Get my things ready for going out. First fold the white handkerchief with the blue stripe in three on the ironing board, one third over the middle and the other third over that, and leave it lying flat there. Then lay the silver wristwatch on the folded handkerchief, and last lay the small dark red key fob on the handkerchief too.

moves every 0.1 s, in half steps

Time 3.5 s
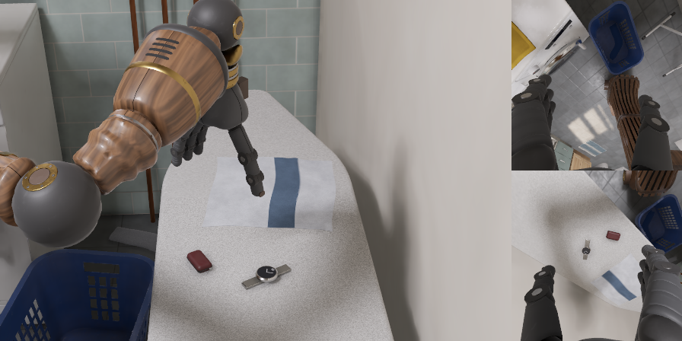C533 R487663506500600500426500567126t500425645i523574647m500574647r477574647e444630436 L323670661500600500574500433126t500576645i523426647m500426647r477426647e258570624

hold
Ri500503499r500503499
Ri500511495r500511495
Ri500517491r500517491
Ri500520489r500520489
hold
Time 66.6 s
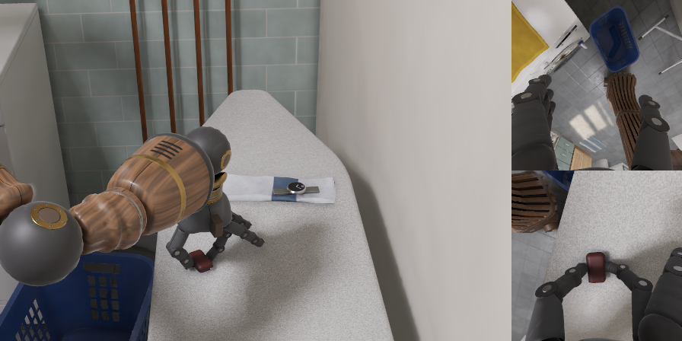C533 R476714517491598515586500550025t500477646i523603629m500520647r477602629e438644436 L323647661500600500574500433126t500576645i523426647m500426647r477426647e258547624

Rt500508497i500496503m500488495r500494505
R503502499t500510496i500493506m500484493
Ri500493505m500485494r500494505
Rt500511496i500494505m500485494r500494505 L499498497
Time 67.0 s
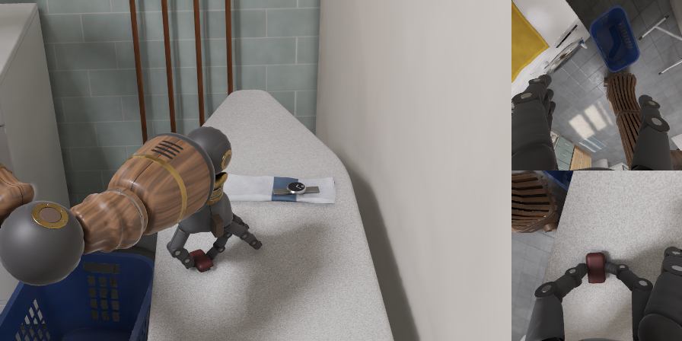C533 R476714517491598515586500550023t500478645i523596635m500518646r477597634e438644436 L322647661500600500575500433126t500576645i523426647m500426647r477426647e257547624

R499500497500502500500i500494505m500485495r500494505 L503498499
R500500500t500508498i500493504m500489497r500493505
Rt500505499m500494498
R500496500t500506499i500498501m500491498r500498501
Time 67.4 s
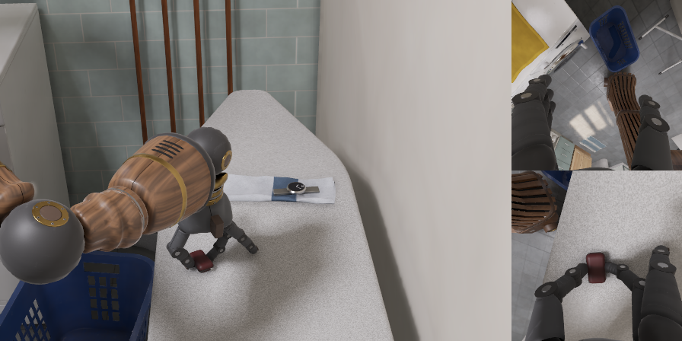C533 R477714517491598515587500550024t500478645i523586642m500519646r477589640e438643436 L323647661500600500574500433126t500576645i523426647m500426647r477426647e258546623

R500476500t500505499i500503498m500492498r500498501 L500500500
R500454500i500506496m500493498r500498501
R502448505500504500500r500497502 L497500501
R504458522500522500500
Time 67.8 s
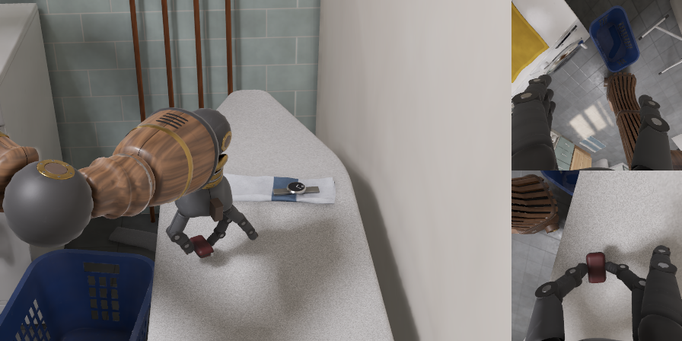C533 R477705518492599515589500547024t500478645i523588641m500519647r477587641e442629435 L323647661500600500574500433126t500576645i523426647m500426647r477426647e258546624

R509470539500540500500i500504497r500498501
R514484546500552500500t500506498m500490497
R515496552500558500500t500507498i500502498m500489496r500498501 L501498498
R517500557500562500500t500508497i500501499m500487495r500497502
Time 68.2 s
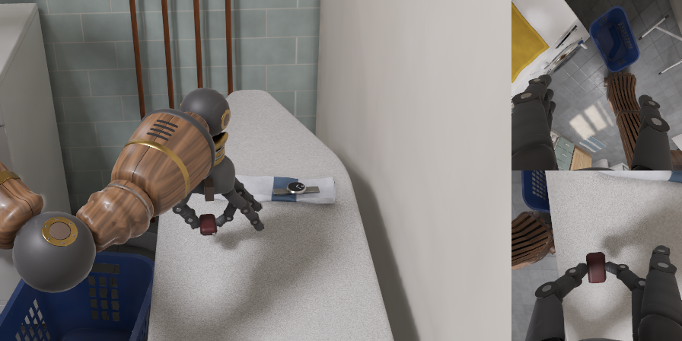C533 R480703529498598517600501507024t500478645i523587641m500519646r477585642e439653443 L323646661500600500574500433126t500576645i523426647m500426647r477426647e258547624

R517500561500566500500t500509497m500486495r500496502
R515500565500570500500t500510496m500485494
R515500565499570497500t500511496m500484494
R516498563499570497500i500504498r500498501
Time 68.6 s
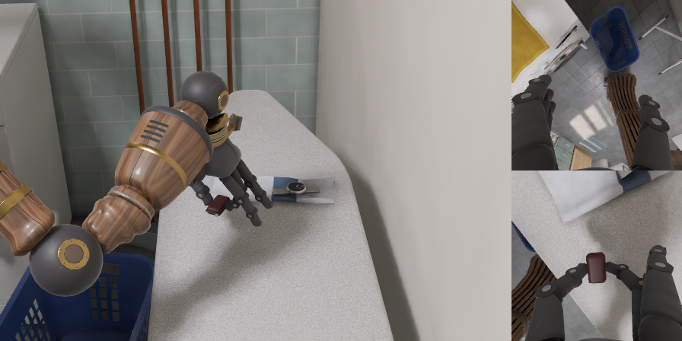C533 R484703543507599516589500455023t500479645i523585643m500519646r477581644e435674465 L323647661500600500574500433126t500576645i523426647m500426647r477426647e258547624

R517498561500570500500t500510497r500497501
R517498561500568500500
R516498563499568497500
R517500566499570497500 L499500502
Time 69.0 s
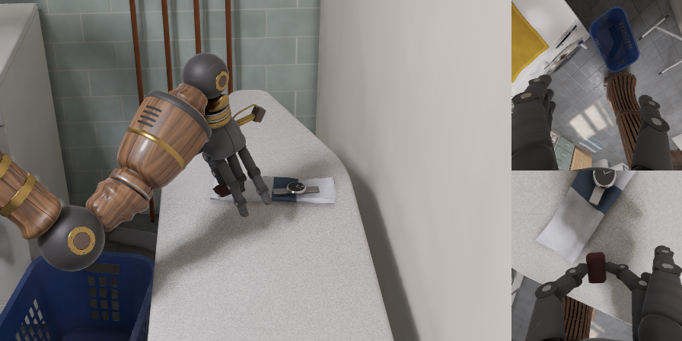C533 R488702557514599510554501416023t500478645i523589640m500519646r477578645e431683490 L323646661500600500574500433126t500576645i523426647m500426647r477426647e258547624

R518500567500570500500i500499500r500499500
R519500565500568500500
R518500562499568497500i500498501
R514514551499556497500i500495502
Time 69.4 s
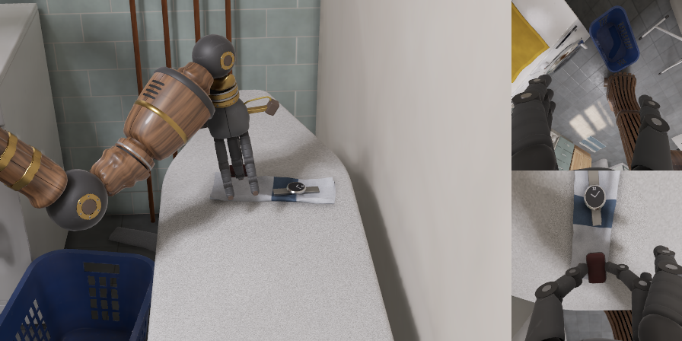C533 R492703571517599501505500400023t500478645i523587641m500519646r477577645e428682513 L323647661500600500574500433126t500576645i523426647m500426647r477426647e258547624

R508540532501536498500
R504550514501520498500t500509497i500495503m500486495
R501546503t500505498i500495503m500491497
R501530498t500504499i500496502m500493498r500501500
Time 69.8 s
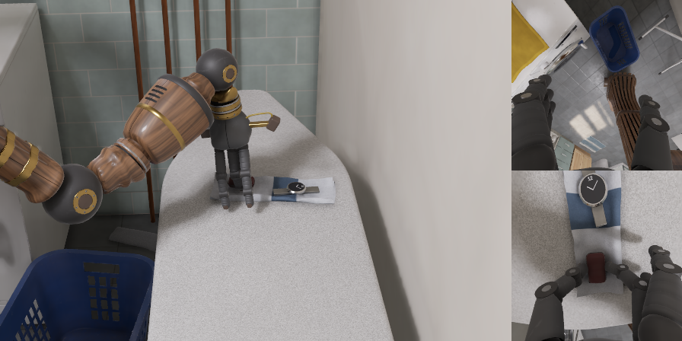C533 R493713574517598499491500400023t500478645i523581644m500519646r477577645e425683518 L323647661500600500574500433126t500576645i523426647m500426647r477426647e258547624

Ri500500499r500504499
Rt500505499r500505498
Ri500504498r500504498
Rr500503498
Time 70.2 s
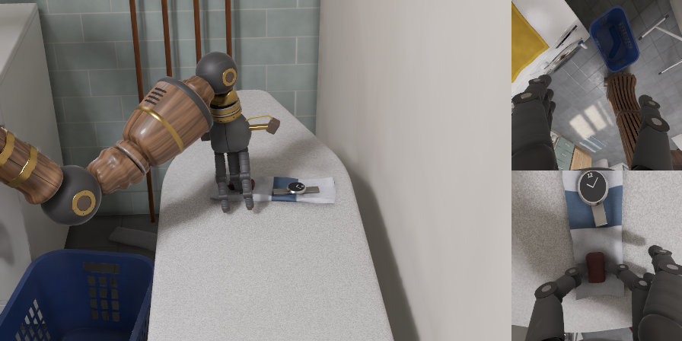C533 R493714574518598499492500400024t500478645i523582643m500519646r477582643e425683518 L323647661500600500574500433126t500576645i523426647m500426647r477426647e258547624

R501500498t500504499i500505498m500495498r500504498
Rt500499499i500511494m500501499r500511494
Rt500493500i500515490m500508500r500516490
Rt500492500i500513491m500509500r500514490
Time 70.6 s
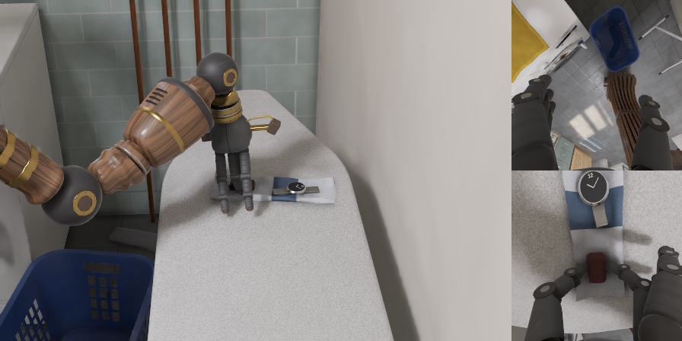C533 R493714575518598499492500400030t500475645i523594636m500523646r477595636e425683518 L323647661500600500574500433126t500576645i523426647m500426647r477426647e258547624

Rt500492500i500509493m500509500r500509493
R498498499t500496500i500507494m500505500r500505496
R501500498m500502500
Rr500503497
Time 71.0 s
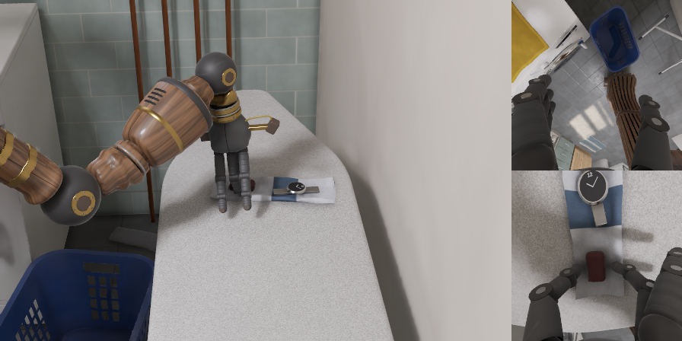C533 R493714574518598499492500400042t500470645i523601631m500529646r477601631e425683518 L323647661500600500574500433126t500576645i523426647m500426647r477426647e258546623

Rr500502498
hold
R498480499501500498500
R498454499502500496500
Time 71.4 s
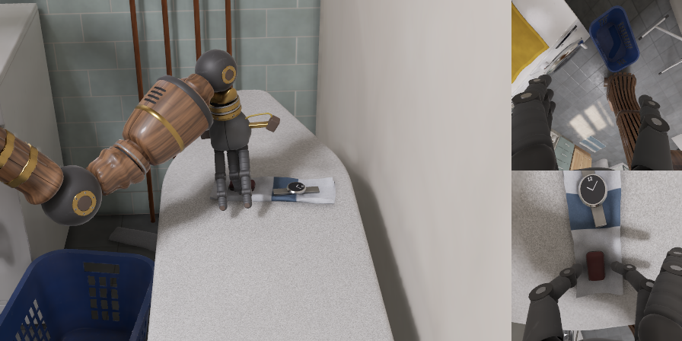C533 R493712574518598499492501400042t500470645i523601631m500529646r477602629e425683518 L323647661500600500574500433126t500576645i523426647m500426647r477426647e258546624

R491436495508500489500
R478430486516500479500
R462432473519500474500
R448436462520500472500
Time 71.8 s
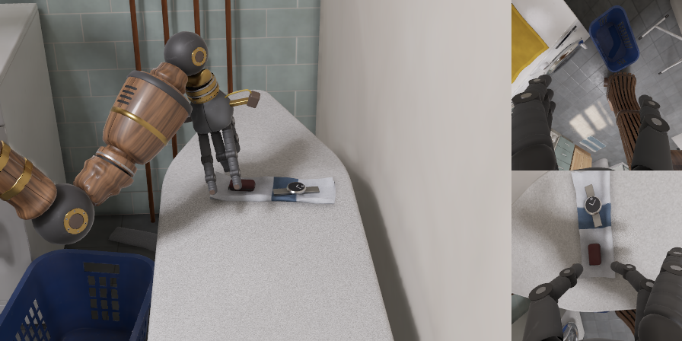C533 R489698571532594509492512401042t500470645i523601631m500529646r477602629e422687510 L323647661500600500574500433126t500576645i523426647m500426647r477426647e258546624

R442438460521500470500
R444442465521500470500
R452452472518500476500
R463460476513500480500
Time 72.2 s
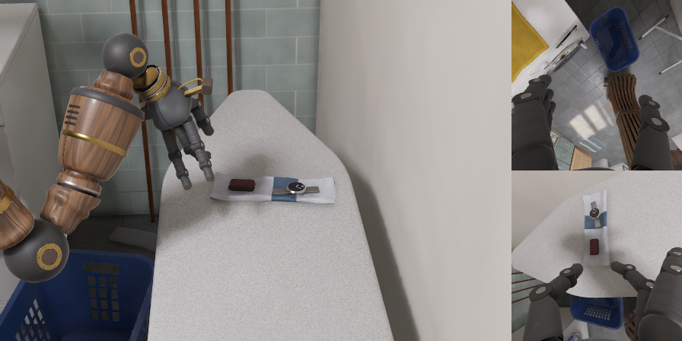C533 R476683563553581524497530405042t500470645i523601631m500529646r477602629e415694495 L323647661500600500574500433126t500576645i523426647m500426647r477426647e258547624

R476474482509500487500
hold
hold
R501500498
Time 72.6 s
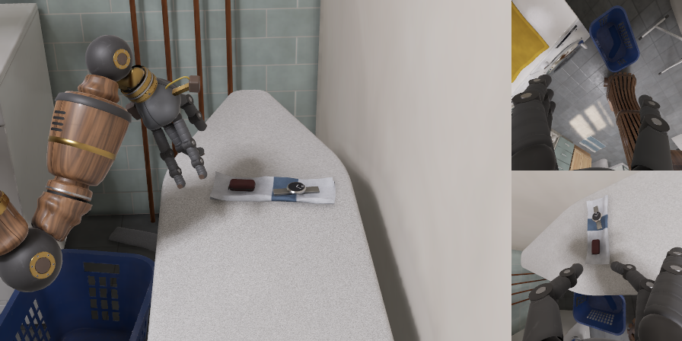C533 R474681561556578526499533406042t500470645i523601631m500529646r477602629e413695491 L323647661500600500574500433126t500576645i523426647m500426647r477426647e258547624

hold
hold
hold
hold
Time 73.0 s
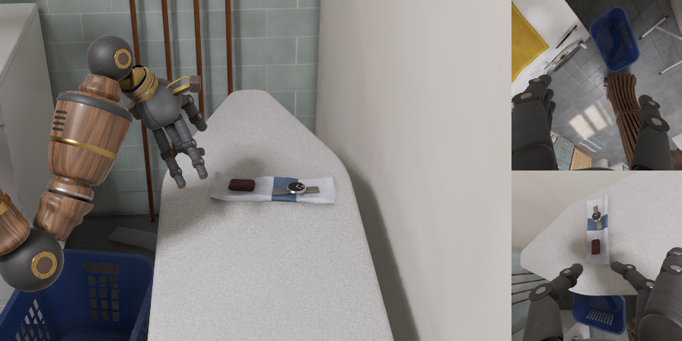C533 R474681561556579526499533405042t500470645i523601631m500529646r477602629e413695491 L323647661500600500575500433126t500576645i523426647m500426647r477426647e258547624

R498498499 L499498497
hold
R503500499
hold
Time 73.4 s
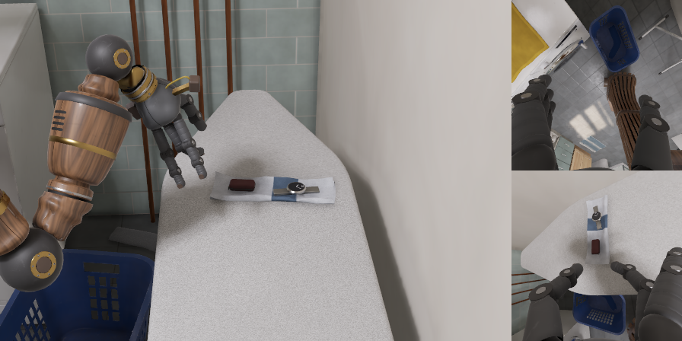C533 R474681561556578526498533405042t500470645i523601631m500529646r477602629e413695491 L323647661500600500574500433126t500576645i523426647m500426647r477426647e258546623

hold
hold
hold
hold
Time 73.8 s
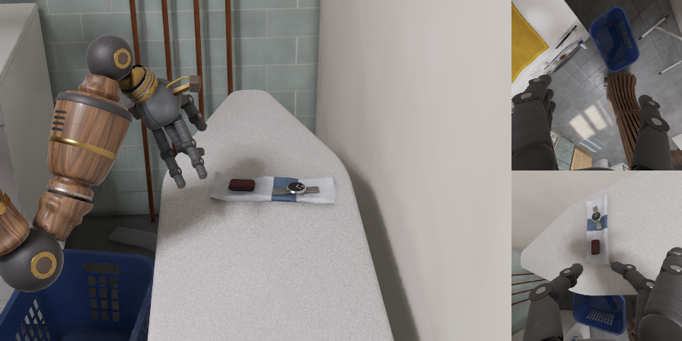C533 R474681561556578526498533405042t500470645i523601631m500529646r477602629e413695491 L323647661500600500574500433126t500576645i523426647m500426647r477426647e258546623

R499500502
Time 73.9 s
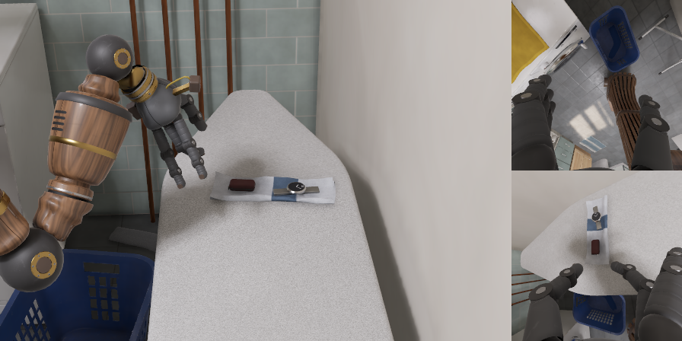C533 R474681561556578526498533405042t500470645i523601631m500529646r477602629e413695491 L323647661500600500574500433126t500576645i523426647m500426647r477426647e258546623

hold
hold
L496498498
hold
R499500502
hold
hold
hold
hold
hold
hold
R501500498
hold
hold
L497498496
L501500498
L504500502
L504500502
hold
hold
hold
hold
hold
hold
hold
R497498501
L495498497
R498498499
R500500500
R501500503
hold
hold
hold
hold
hold
hold
hold
hold
hold
hold
R498498495
hold
R504502497
hold
hold
hold
hold
hold
hold
R497498501
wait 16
L497498496
R498498499
R500500500
hold
R503500499 L502500501
hold
hold
hold
hold
R499500502
hold
hold
hold
hold
L498498499
hold
R499500502 L499500502
hold
hold
hold
hold
hold
hold
hold
hold
L499500497
hold
R499498497
R503498499 L504498502
R504500500 L504500502
hold
hold
hold
hold
hold
hold
R497498501
hold
hold
hold
hold
hold
hold
hold
L500500500
hold
hold
hold
hold
hold
R500500500
hold
hold
hold
L496498498
hold
hold
hold
hold
L503498499
R499498497 L501498498
hold
R499500502 L498500499
done
